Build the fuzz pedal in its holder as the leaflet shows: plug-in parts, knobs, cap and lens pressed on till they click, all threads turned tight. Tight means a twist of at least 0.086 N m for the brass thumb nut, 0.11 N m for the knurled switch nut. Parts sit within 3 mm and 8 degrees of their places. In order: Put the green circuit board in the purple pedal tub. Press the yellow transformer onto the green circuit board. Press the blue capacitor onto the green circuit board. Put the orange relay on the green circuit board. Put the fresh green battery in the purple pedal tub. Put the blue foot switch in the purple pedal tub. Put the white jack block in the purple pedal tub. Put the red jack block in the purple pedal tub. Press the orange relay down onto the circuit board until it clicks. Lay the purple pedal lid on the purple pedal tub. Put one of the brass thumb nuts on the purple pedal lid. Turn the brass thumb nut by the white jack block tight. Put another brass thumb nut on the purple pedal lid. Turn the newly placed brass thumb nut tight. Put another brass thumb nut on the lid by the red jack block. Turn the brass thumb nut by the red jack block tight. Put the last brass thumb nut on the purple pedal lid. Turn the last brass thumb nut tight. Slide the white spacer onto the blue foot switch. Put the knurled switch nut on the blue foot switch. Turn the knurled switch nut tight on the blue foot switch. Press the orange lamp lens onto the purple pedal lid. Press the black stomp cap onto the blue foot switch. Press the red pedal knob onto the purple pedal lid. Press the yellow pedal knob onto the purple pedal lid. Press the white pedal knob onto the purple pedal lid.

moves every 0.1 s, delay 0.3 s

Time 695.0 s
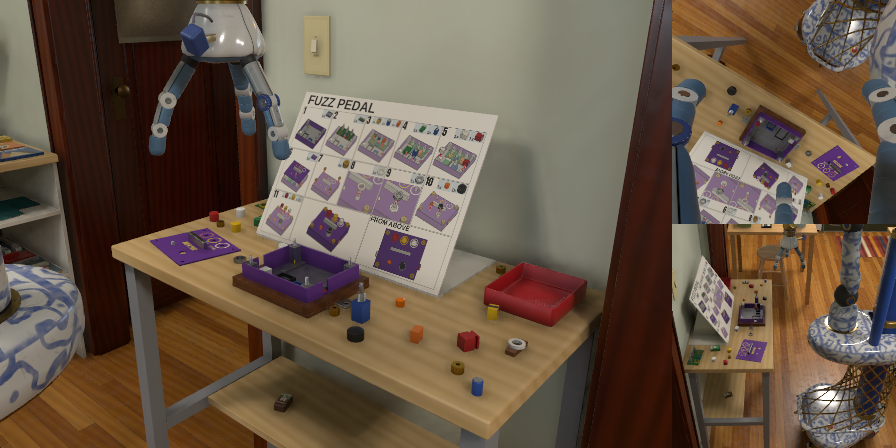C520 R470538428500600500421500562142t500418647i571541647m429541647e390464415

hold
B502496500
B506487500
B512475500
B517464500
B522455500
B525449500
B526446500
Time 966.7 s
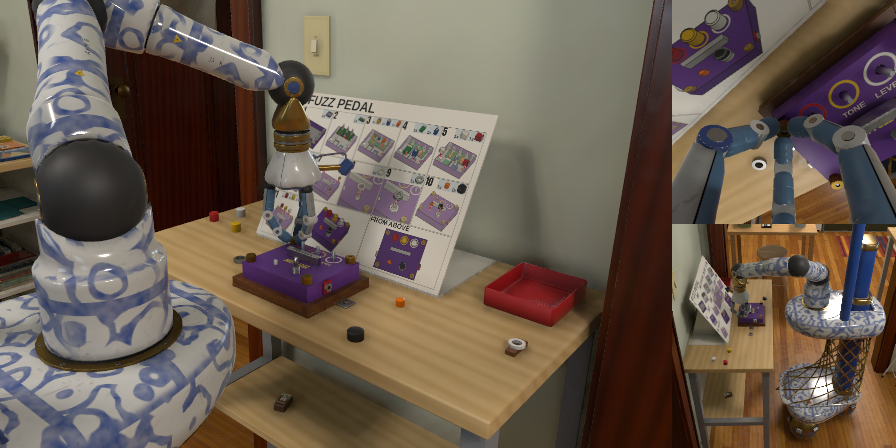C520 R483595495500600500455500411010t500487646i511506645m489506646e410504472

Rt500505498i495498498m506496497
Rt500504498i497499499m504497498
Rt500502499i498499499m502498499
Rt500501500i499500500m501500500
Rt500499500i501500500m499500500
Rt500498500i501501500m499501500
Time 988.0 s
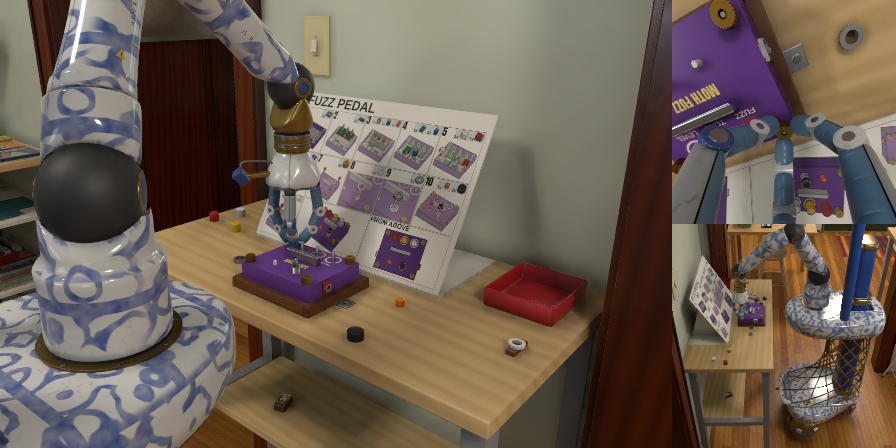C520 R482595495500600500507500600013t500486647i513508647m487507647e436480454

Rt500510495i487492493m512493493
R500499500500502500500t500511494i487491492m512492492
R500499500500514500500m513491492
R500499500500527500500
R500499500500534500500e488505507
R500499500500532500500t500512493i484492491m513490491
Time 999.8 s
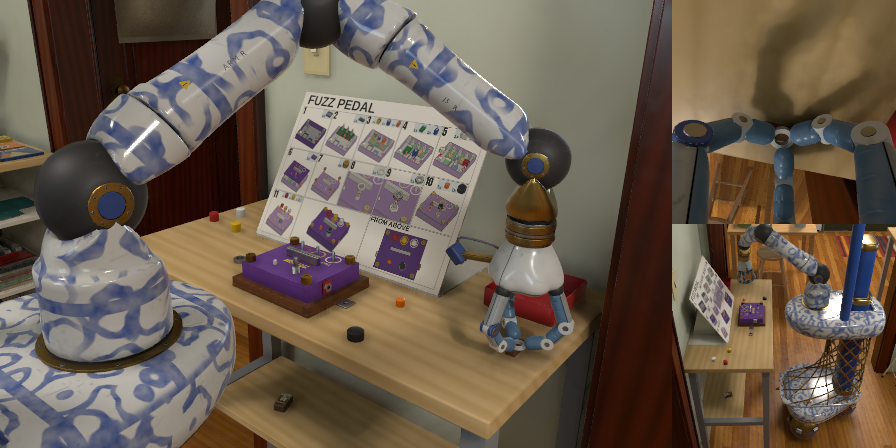C520 R560608427500600501583500556016t500483633i513507633m486508633e494502446

Ri496498497m505498497
Rt500503498
Rm504497497
hold
hold
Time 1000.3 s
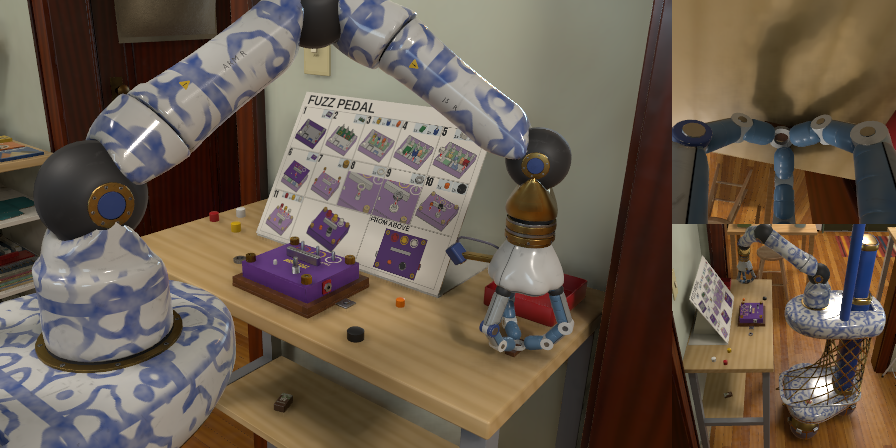C520 R560608427500600501583500556016t500482632i512507632m486508633e494502446

R500497500
R500493500
R500490500
R500490500
R500490500
R500490500
R500493499
hold
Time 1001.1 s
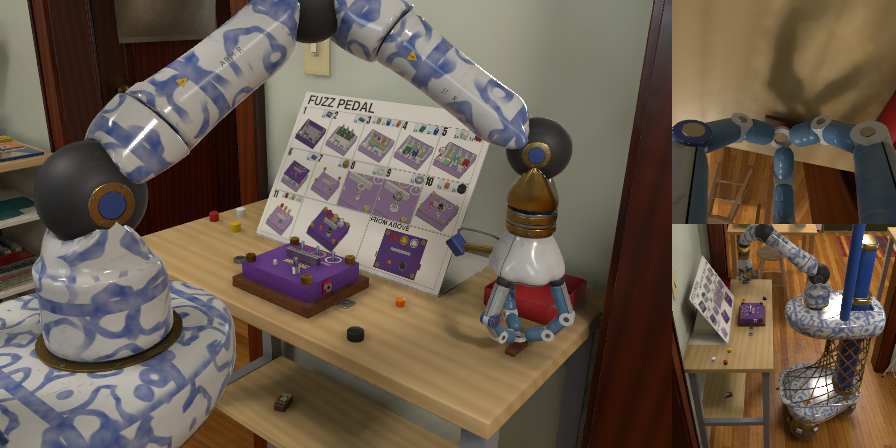C520 R560604428500600501583500556016t500482632i512507632m486508633e492500446

hold
R500500500i497497498
R499498501
R496492502e494496505
R490485505
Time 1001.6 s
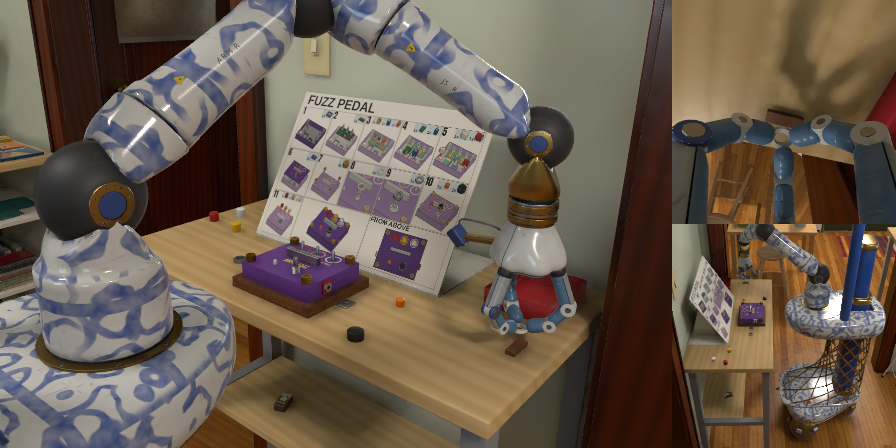C520 R560602427500600501583500556016t500482632i512507632m486508633e491499445

R476480513500498500500
R463478520499496500500
R451481526499495501500
R445486530499494501500e450473504
R442490531499494501500e449476501
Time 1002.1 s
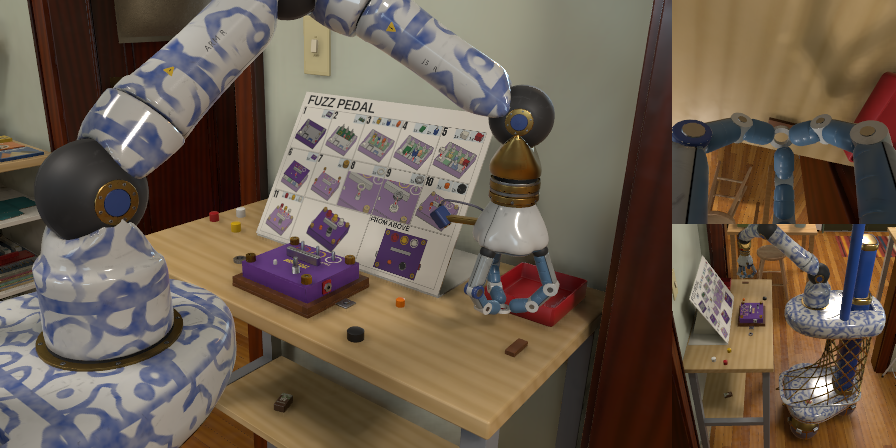C520 R551594432501600500581499558016t500482632i512507633m487508632e481491448

R441493531500494501500e451478496
R442496531500494501500
R441498531499494502500
R441499532499494502500
R442501531500494501500e464489487
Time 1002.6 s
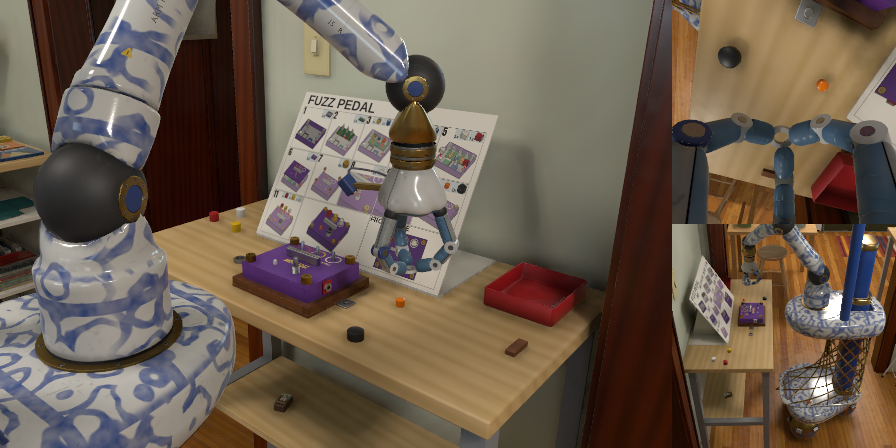C520 R523589447501600500575499566016t500482632i513506633m487508632e459479447

R447504528500495501500i496499498m503496497
R455506524499496501500
R468507517500497501500
R480508511500498501500
R491505505i498499499m503497498
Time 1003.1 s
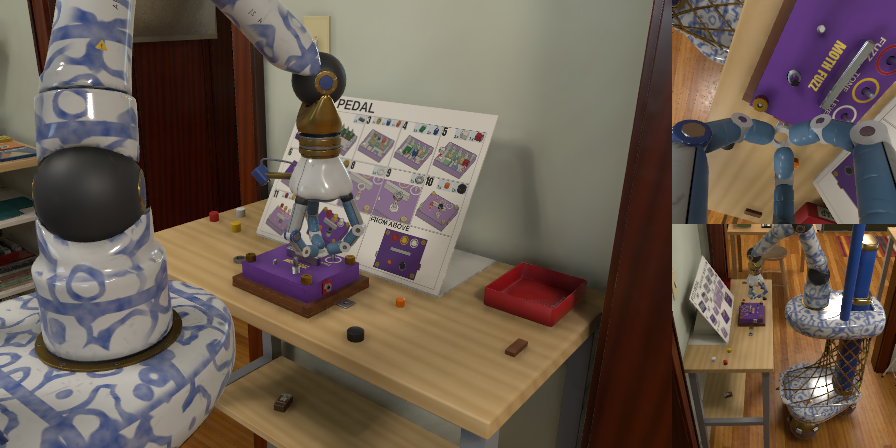C520 R491590464501600498568501574016t500482632i512507633m486508632e436471440

R497502502500499501500i499499499
hold
hold
R501502500501500501500
R501506500
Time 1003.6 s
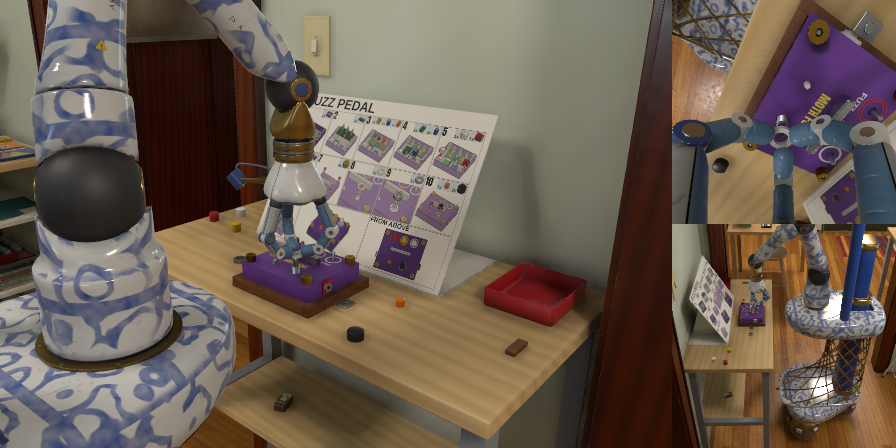C520 R485592467500600498566501575016t500482632i512507633m486507632e434472441

R501509500
R500511500
R499511500
R500508499501500500500
R500506500
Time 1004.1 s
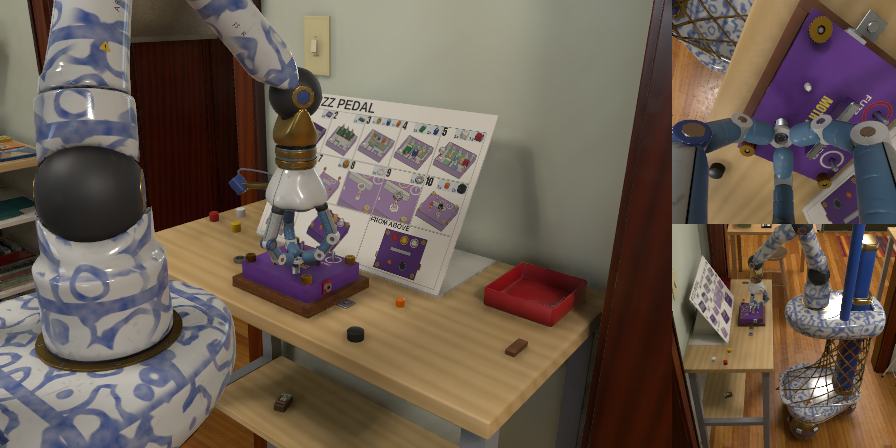C520 R485596467499600499566502575016t500482632i512507633m486507632e436473443

R500504500
R500502500
hold
hold
Rt500501499i499499500m502499499
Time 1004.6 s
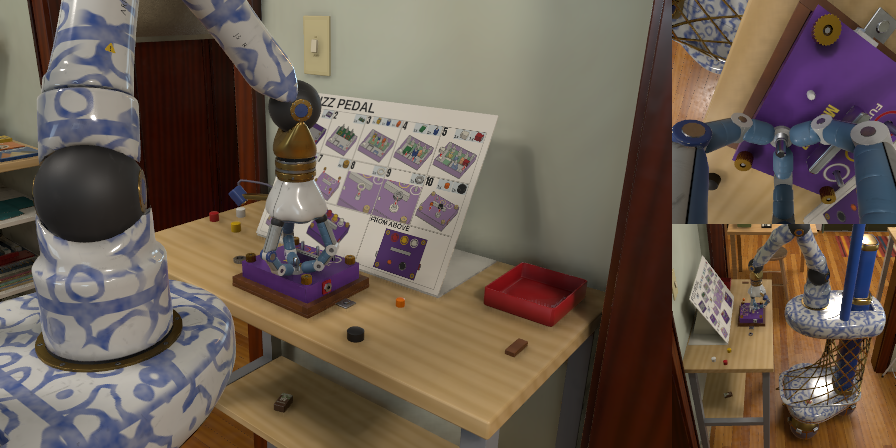C520 R485599467499600500566501575016t500482632i512507632m486507632e437474445

Rt500501500i499500500m501500500
Rt500499500i501501500m499501500
Rt500498500i502501500m498501500
Rt500497500i503502500m497501500
Rt500496500i506503500m495503500
Rt500498500
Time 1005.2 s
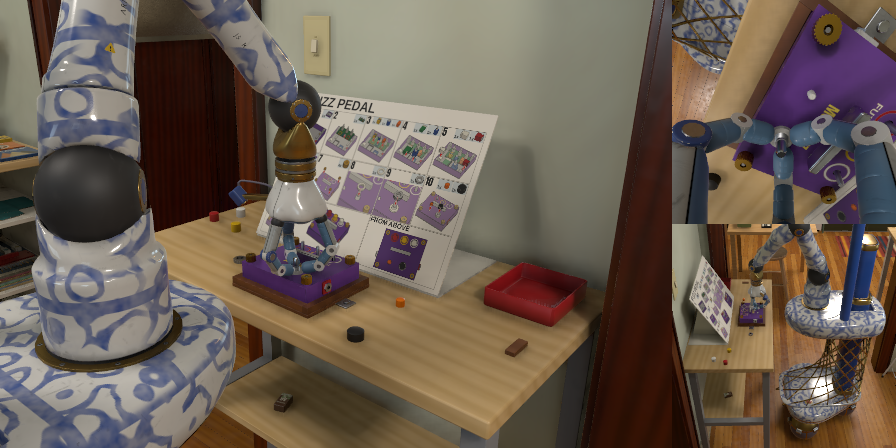C520 R485599466499600500566501575018t500481632i513508632m486508632e437474445

hold
Rm499501500
hold
hold
hold
R500493501t500498500i502501500m498501500
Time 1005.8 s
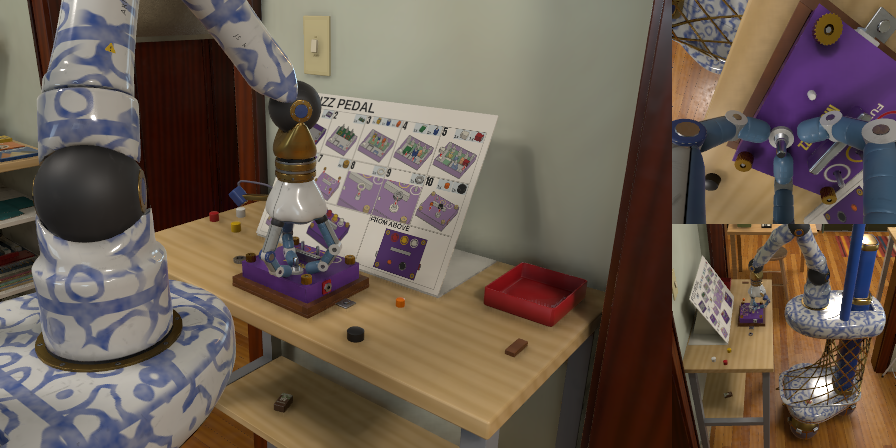C520 R485599466499600500566501575028t500478632i519511632m481511632e437474445

R498485504
R488484515500497500500m499501500
R478487528500494500500e481499496
R470492538500491500500e479503504
R465498544500490500500
R464504546501490500500
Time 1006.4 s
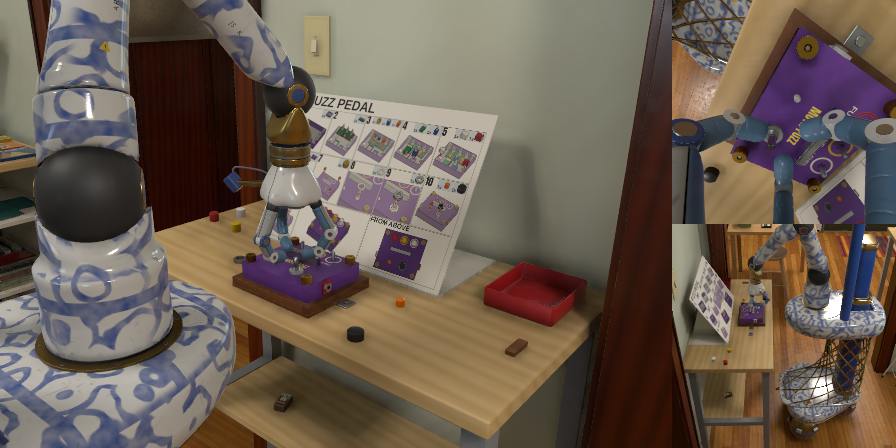C520 R480593473499600500563501578031t500476632i521512632m479512632e432473442

R465509546501490500500
R470514538501492500500
R477518529501494500500
R486518518501496501500
R493516509501498501500e497510513
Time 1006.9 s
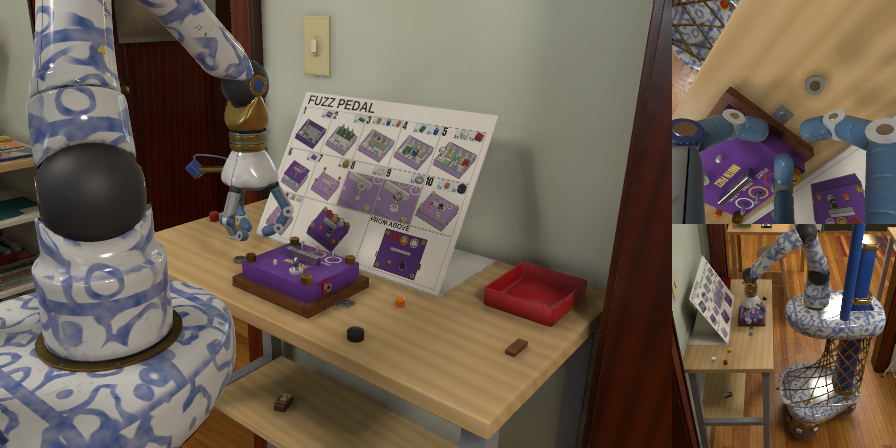C520 R462596496500600499548501588032t500476632i521512632m479512632e422478450

R498510503
hold
hold
hold
R501506500
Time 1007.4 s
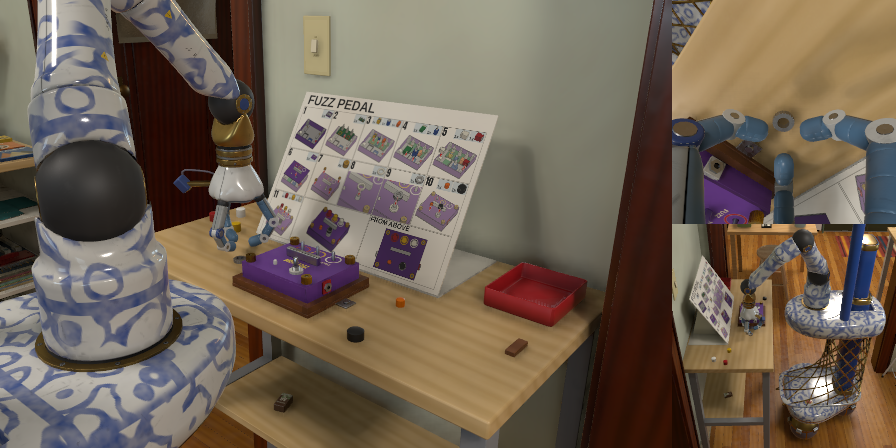C520 R458603501500600500544500590032t500476632i521512632m479512632e420483456

R501512500
R500514500
R500512499
R500509499
R500507500
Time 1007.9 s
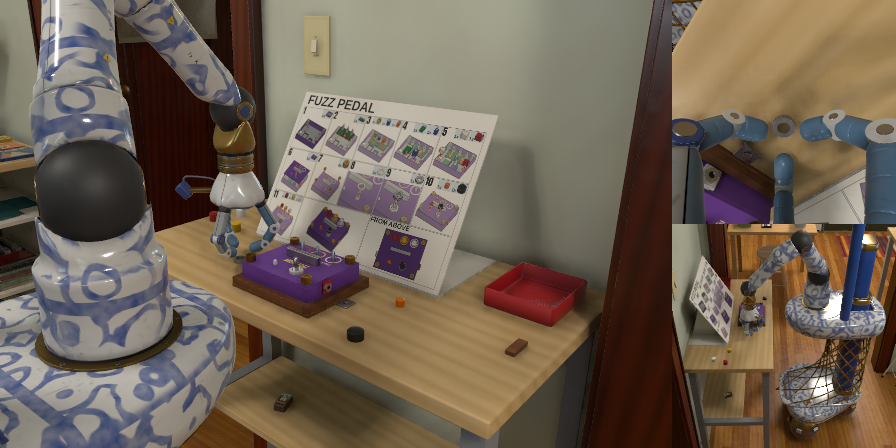C520 R458606501500600500544500590032t500476632i521512632m479512632e421484458

R500504500
hold
hold
Rt500503500i498499500m502499500
Rt500505500i496498500m504498500
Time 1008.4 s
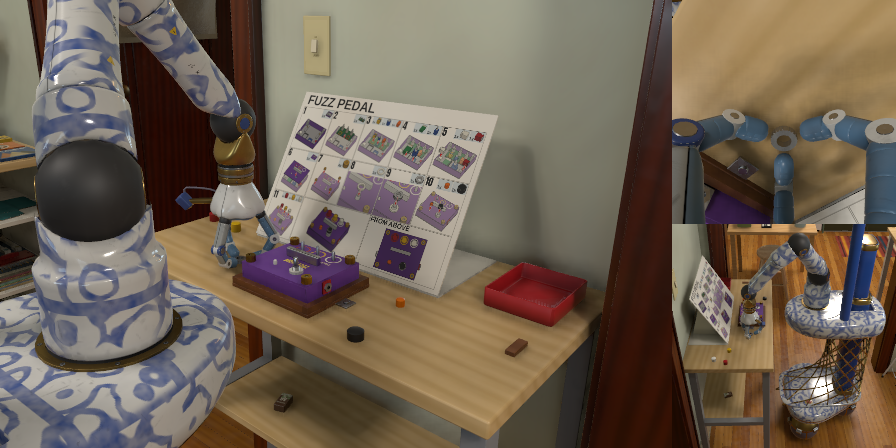C520 R458610501500600500545500590032t500476632i521512632m479512632e421486460

Rt500505500i496498500m504498500
Rt500504500i496498500m504498500
Rt500503500i496498500m504498500
Rt500503500i496498500m504498500
Rt500503500i498499500m504497500
Rt500500499i498499499m502499499
